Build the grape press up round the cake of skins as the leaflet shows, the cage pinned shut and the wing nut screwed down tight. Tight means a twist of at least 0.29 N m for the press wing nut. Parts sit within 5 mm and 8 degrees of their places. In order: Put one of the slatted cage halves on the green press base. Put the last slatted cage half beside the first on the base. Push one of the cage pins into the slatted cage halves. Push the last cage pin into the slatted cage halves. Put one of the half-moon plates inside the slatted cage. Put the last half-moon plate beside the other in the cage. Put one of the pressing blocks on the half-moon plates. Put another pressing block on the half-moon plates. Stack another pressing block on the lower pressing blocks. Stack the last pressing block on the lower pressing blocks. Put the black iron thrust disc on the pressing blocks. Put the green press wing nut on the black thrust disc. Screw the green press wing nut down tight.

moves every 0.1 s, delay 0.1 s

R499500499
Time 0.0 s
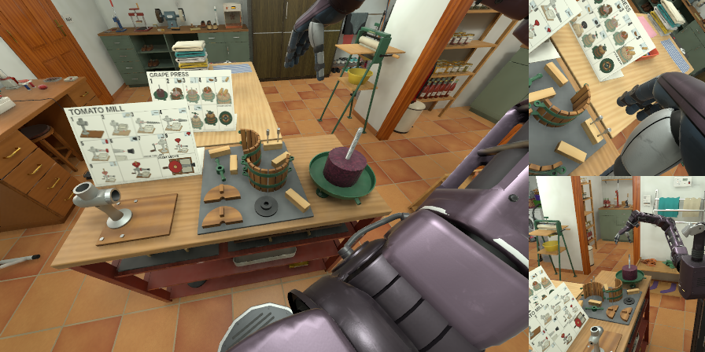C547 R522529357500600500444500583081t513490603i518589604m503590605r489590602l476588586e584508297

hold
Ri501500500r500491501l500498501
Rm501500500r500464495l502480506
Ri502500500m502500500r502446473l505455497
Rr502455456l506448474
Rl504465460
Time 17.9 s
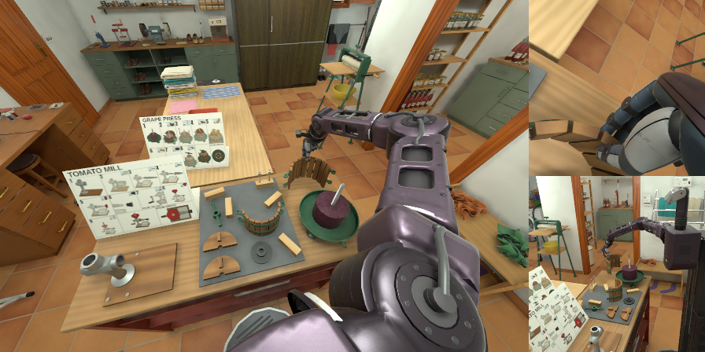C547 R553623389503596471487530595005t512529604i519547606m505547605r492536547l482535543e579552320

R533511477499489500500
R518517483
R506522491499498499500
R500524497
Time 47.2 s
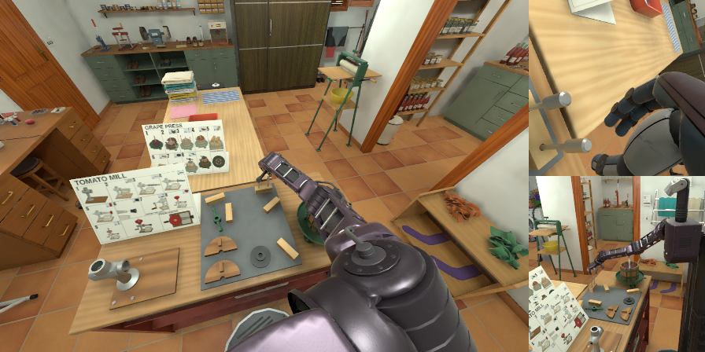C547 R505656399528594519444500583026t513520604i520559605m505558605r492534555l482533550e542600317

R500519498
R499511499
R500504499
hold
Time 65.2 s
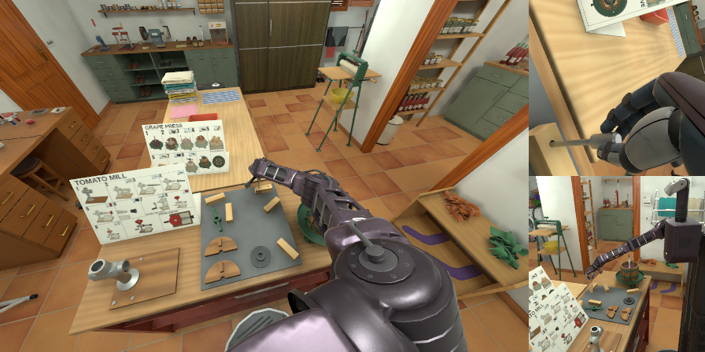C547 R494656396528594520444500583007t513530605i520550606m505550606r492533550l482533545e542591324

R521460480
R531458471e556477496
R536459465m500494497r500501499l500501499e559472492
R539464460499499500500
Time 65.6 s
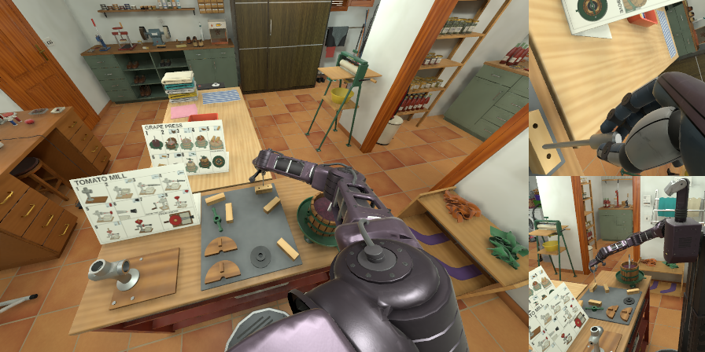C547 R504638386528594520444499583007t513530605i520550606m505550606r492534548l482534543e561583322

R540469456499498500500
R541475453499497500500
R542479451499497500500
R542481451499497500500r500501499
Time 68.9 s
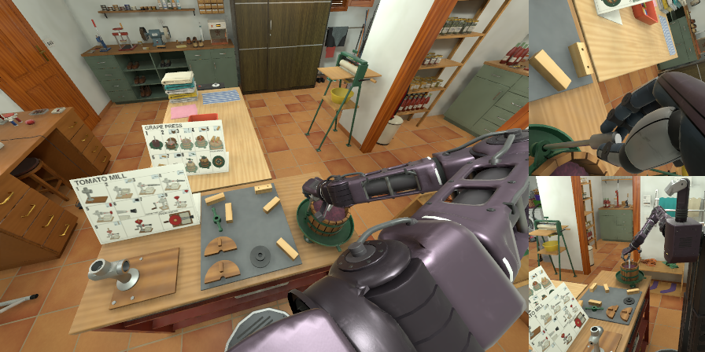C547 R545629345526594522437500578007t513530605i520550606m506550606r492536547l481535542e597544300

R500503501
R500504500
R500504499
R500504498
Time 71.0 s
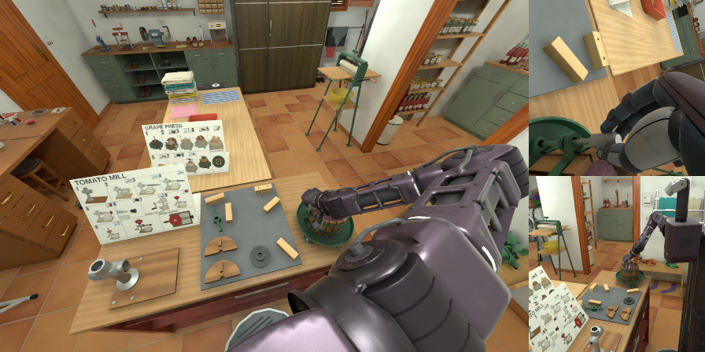C547 R546646345526594522437500577007t513530605i520550606m506550606r492536547l481535542e595557304

R499512500
R498506500
hold
R499500499
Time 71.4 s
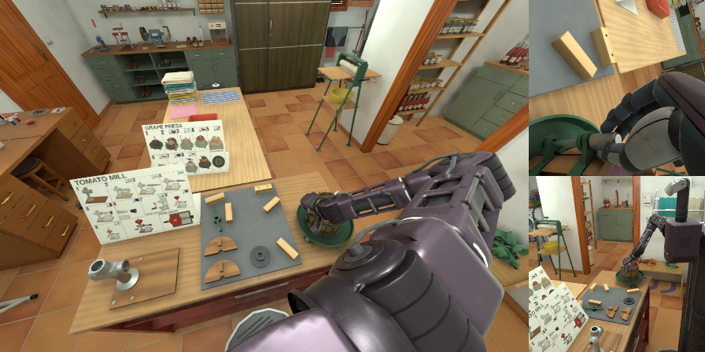C547 R546650345526594522437500577007t513530605i520550606m506549606r492536547l481535542e594559305

hold
hold
Rt501505499i499497499m500497499
Rt500499500i500499500m500499500
Rt500498500i500502500m500502500
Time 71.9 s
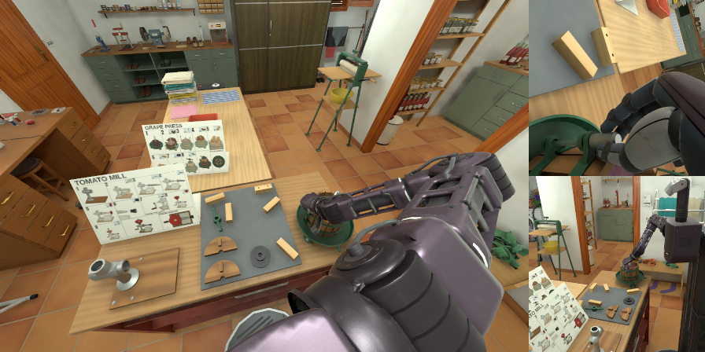C547 R546650345526594522437500577008t513529605i520550606m506550606r492536547l481535542e594559305

Rt500496500i500505500m500504500
Rt500493499i500507499m500507499r500500501l500500501
Ri500505500r500498505l500499502
Rt500497500i500502500m500503500r500499504l501498505
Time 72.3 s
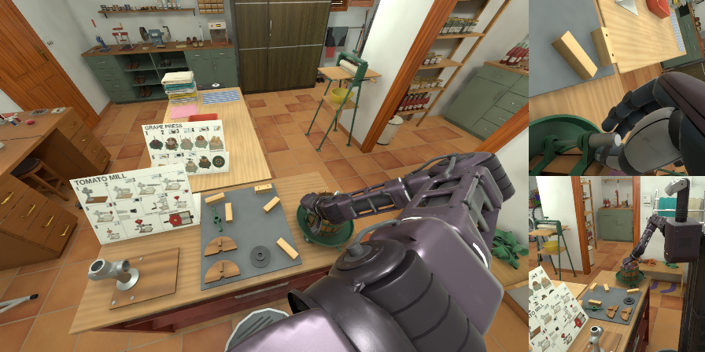C547 R546650345526594522437500577020t513523605i520556605m506556605r492535548l481535543e594559305

Rr500499503l501499503
Rt500501500r500500502l501498503
Rm499499500l501499502
Rr500500502
hold
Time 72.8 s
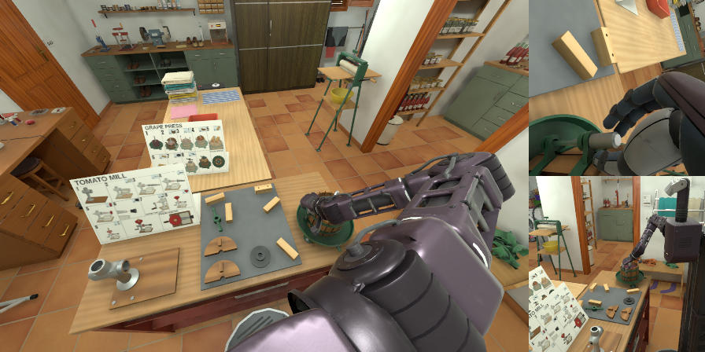C547 R546650345526594522437500577020t513523604i520556605m505556605r492534553l483532548e594559305

Rr500500502l500500501
R499498500l500500501
R499489499r500500502l500500501
R498480498500498500500t500495500i500505500m500505500l500500501
R495480492499490501500
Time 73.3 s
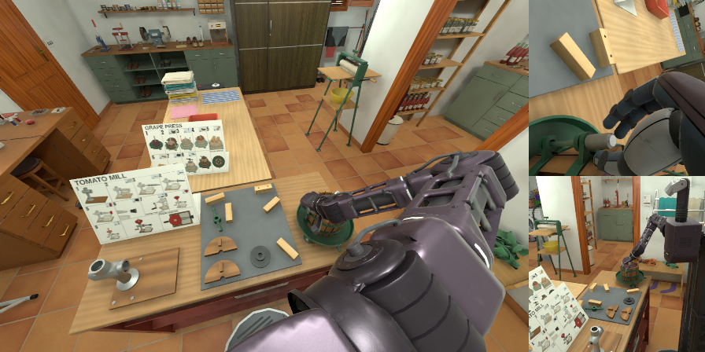C547 R546647345526594522436500577021t513523604i520557605m505556605r492534555l482532549e595556304

R490487486498482502500i500504500
R482498482497475503500l500501501
R473506481496474503500
R460512484495476503500
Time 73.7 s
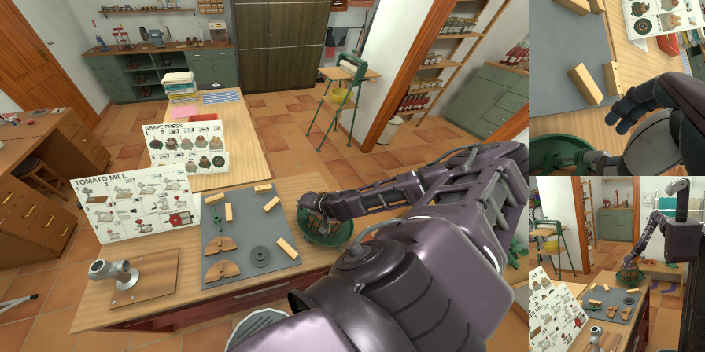C547 R539645339516596525416500555030t512518604i520561605m505561605r492534555l482533550e595553303

R449514488495480503500
R442514491495483503500
R441514492494485502500
R441514492494485502500e471535521
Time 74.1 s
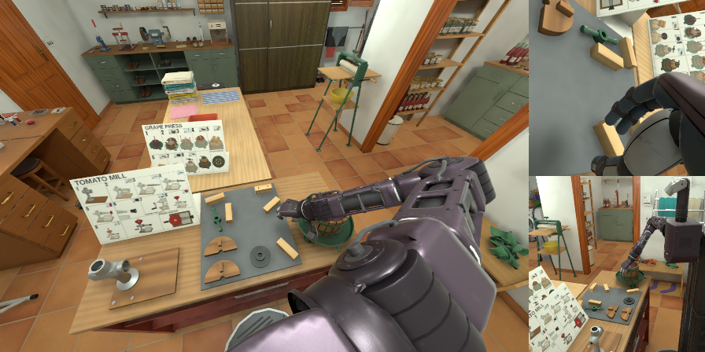C547 R518651334507598520405500533030t512518604i520561605m505561605r492534555l482533550e589567308

R441514492495485502500
R441513492495485501500
R442514492495485500500
R442514492495485501500
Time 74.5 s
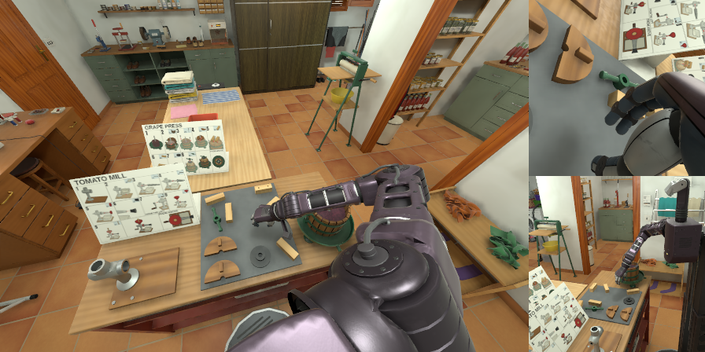C547 R492657330502599513400500510030t512518604i520561605m505561605r492534555l482533550e574579317

R442514491494485501500
R442514491494485500500
R442513492495486500500
R443514492495486499500
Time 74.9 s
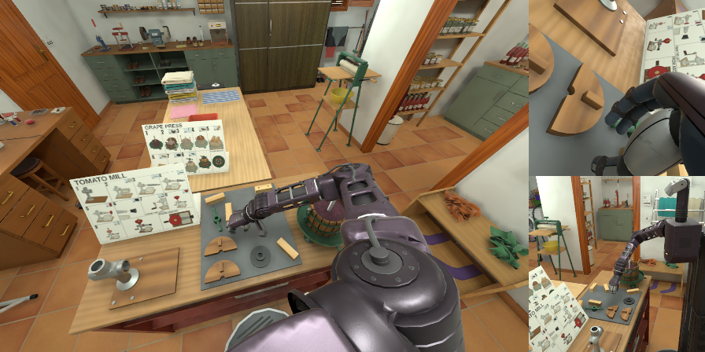C547 R472662327500600506400500492030t512518604i520561605m505561605r492534555l482533550e552585325

R446515492495486499500
R459518493496489500500
R475520495498494500500
R490514497499498500500e484509495
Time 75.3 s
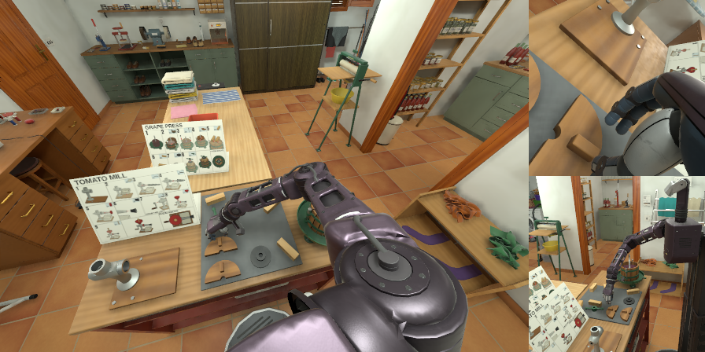C547 R456669325500600500403500477030t512518604i520561605m505561605r492534555l482533550e533588326

R497505498
hold
hold
hold
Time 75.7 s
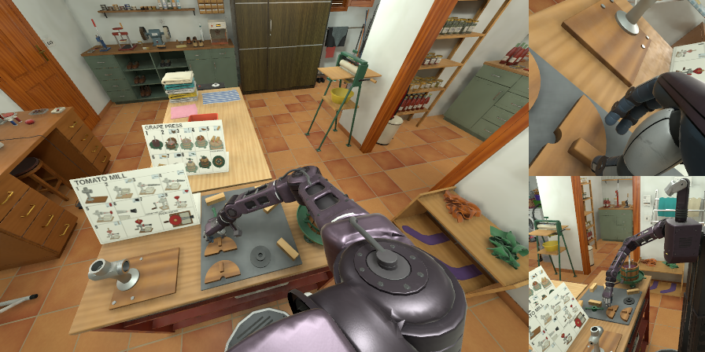C547 R455671324500600500403500477030t512518604i520561605m505561605r492534555l482533550e530589325

hold
R500500499
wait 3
R501510498500499500500
R501519497
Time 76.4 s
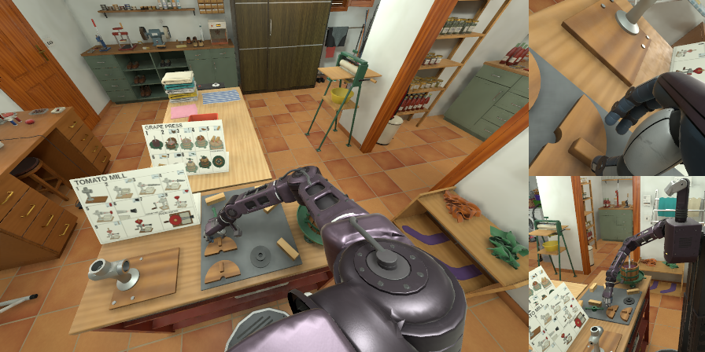C547 R455672325500600500403500476030t512518604i520561605m505561605r492534555l482533550e530590325

R501525497
R500523498
R500515499
hold
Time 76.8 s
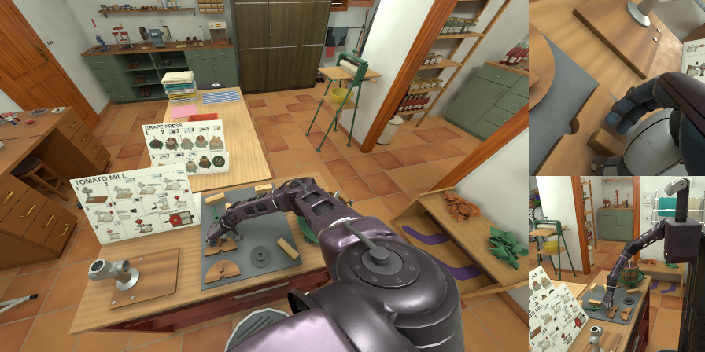C547 R455681324500600499403500476030t512518604i520561605m505561605r492534555l482533550e528597321

hold
Rt500505500i500495500m500495500
hold
Rt500505500i500494500m500495500
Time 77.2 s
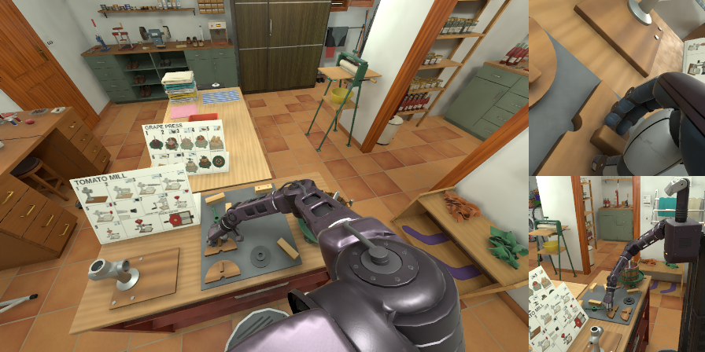C547 R455681324500600500403500476023t513521604i520557606m505557606r492534555l482533550e528597320

Rt500504500i500494500m500494500
Rt500504500i500494500m500495500
Ri500494500m500494500
Rt500504500i500494500m500494500
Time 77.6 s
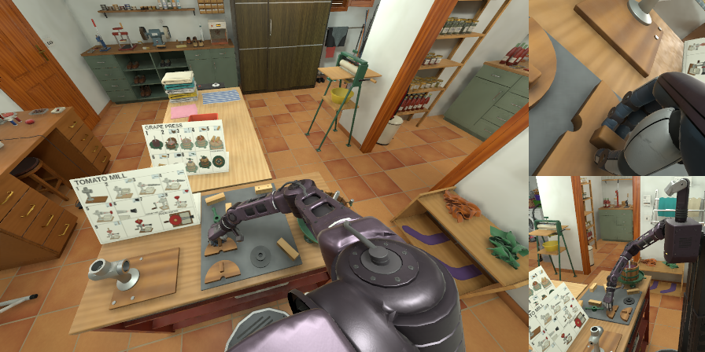C547 R455681324500600500403500476012t513526605i520551606m505551606r492534555l482533550e528597321

Rt500504500i500499500m500494500
Rt500505499i499497499m500498499
Rt501513495i498493497m500495496r500500498l500500498
Rt502521491i498489495m500491494
R499500499t502522491i498488495m499490494r500500498l501500498
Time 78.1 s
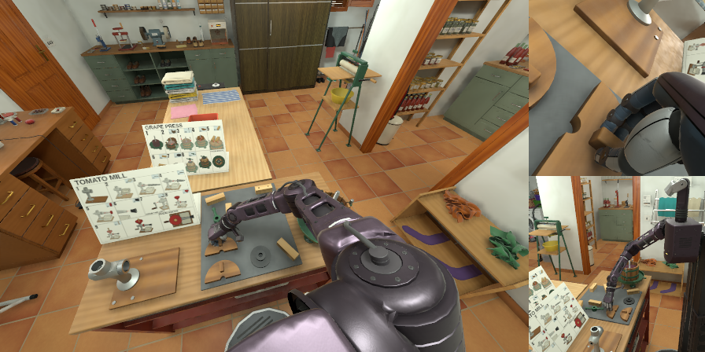C547 R455681324500600500403500476009t513527604i520549605m505549605r492534554l482533549e528597320

Rm499490495r500500498l501500498
Rr500500498
Rr500500498l500500498
Rr500500498l500500498
hold
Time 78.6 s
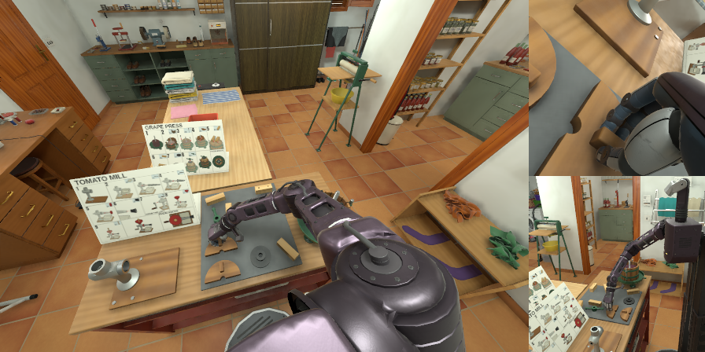C547 R455681324500600500403500476009t512527604i520548605m505549605r492534551l482533546e528597320

Rt503522491r500500498l500500498
R500493499
R502482500r499500498l500500498
R510474506
R523474513e526478513
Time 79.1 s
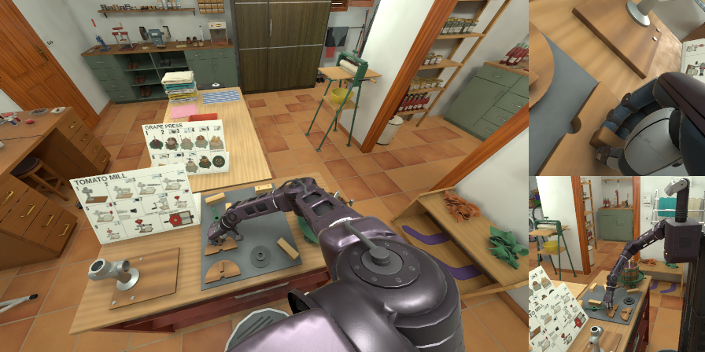C547 R457675325500600500403500476009t512528604i520549605m505549605r492534548l482533544e531593323

R536476520500499500500r500501499l500501499e536480510
R545476526e542482506
R549477528500499500500e544483502
R550477529500499500500
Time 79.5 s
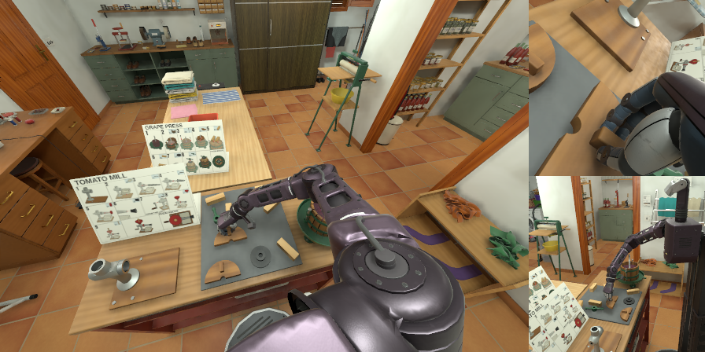C547 R473666335500600500403500475009t512528604i520549605m505549605r492535548l482534543e546585326

R550478529
R549478529
R549478529500499500500
R550477530
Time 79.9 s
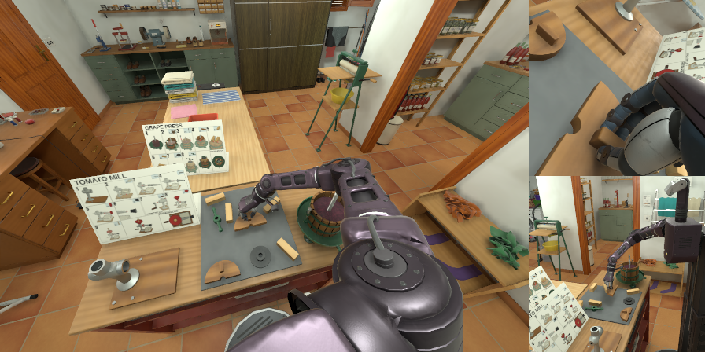C547 R490659346500600500403500474009t512528604i520549605m505549605r492535548l482534543e561579324

R550478530
R550478530500499499500e518485496
R549478529e514486497
R549477530e510488499
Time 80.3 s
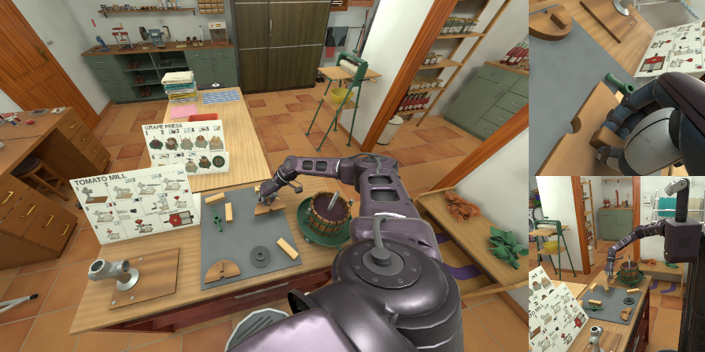C547 R510650358500600501404500472009t512528604i520549605m505549605r492535548l482534543e569574322

R551478529e507491499
R551478527500499500500e502493501
R553479520
R556481510500500499500
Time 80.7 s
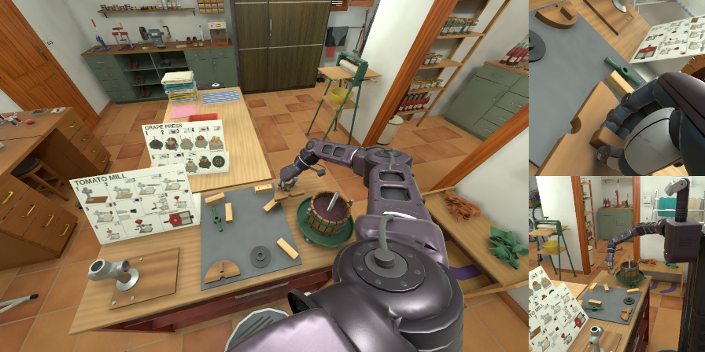C547 R530642370499600501404499472009t512528604i520549605m505549605r492535548l482534543e571571322

R558484497500502499500
R558488484
R554492476500502500500
R548496474500502500500
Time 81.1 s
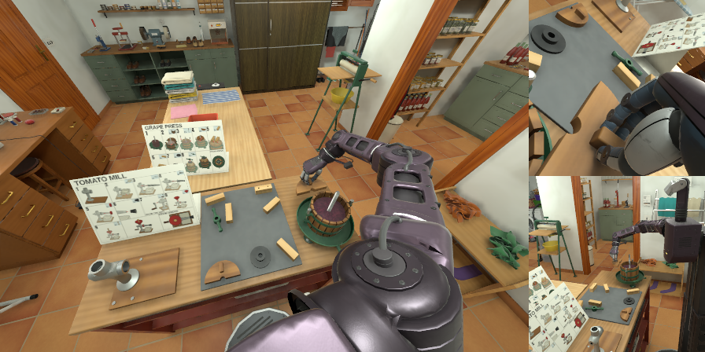C547 R554636369499600501404500473009t512528604i520549605m505549605r492535548l482534543e582566315

R534503478
R519513485500501499500
R506515491
R500509496
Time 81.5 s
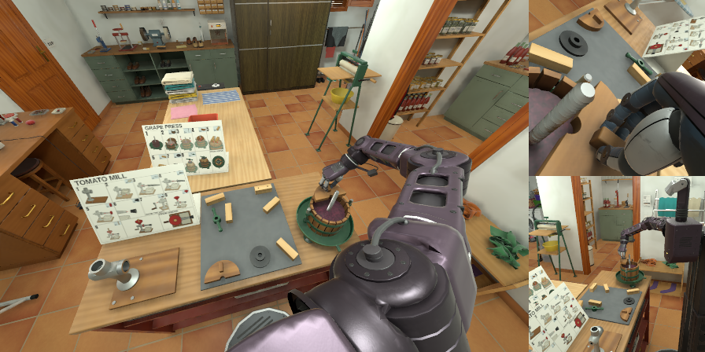C547 R566639362500600501403500475009t512528604i520549605m505549605r492535548l482534543e587564312

R499502498
hold
hold
hold
